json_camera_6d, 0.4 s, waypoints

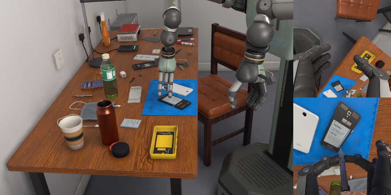R 91 -54 1445, -1 86 51, -14 50 -85, 5, tips 0 -13 129, 23 81 144, 0 10 131, -23 81 144. L 314 21 1031, -9 90 43, -92 9 -37, 52, tips 0 36 145, 23 -34 146, 0 -34 146, -23 -34 146. Base. Camera 770, -8 -87 -49
{"right": {"position": [0.091, -0.054, 1.445], "rotation": [0.990, 0.083, -0.118, -0.144, 0.505, -0.851], "gripper": 0.005, "thumb": [0.000, -0.013, 0.129], "index": [0.023, 0.081, 0.144], "middle": [0.000, 0.010, 0.131], "ring": [-0.023, 0.081, 0.144]}, "left": {"position": [0.314, 0.021, 1.031], "rotation": [0.373, 0.427, -0.824, -0.924, 0.088, -0.373], "gripper": 0.052, "thumb": [0.000, 0.036, 0.145], "index": [0.023, -0.034, 0.146], "middle": [0.000, -0.034, 0.146], "ring": [-0.023, -0.034, 0.146]}, "base": [0.000, 0.000, 0.000]}

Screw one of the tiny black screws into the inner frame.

{"right": {"position": [0.042, -0.005, 1.401], "rotation": [0.944, -0.193, -0.269, -0.140, 0.505, -0.851], "gripper": 0.000, "thumb": [0.000, 0.009, 0.110], "index": [0.023, 0.082, 0.144], "middle": [0.000, -0.023, 0.102], "ring": [-0.023, 0.082, 0.144]}, "left": {"position": [0.313, 0.021, 1.031], "rotation": [0.373, 0.427, -0.823, -0.924, 0.088, -0.373], "gripper": 0.052, "thumb": [0.000, 0.036, 0.145], "index": [0.023, -0.034, 0.146], "middle": [0.000, -0.034, 0.147], "ring": [-0.023, -0.034, 0.147]}, "base": [0.000, 0.000, 0.000]}
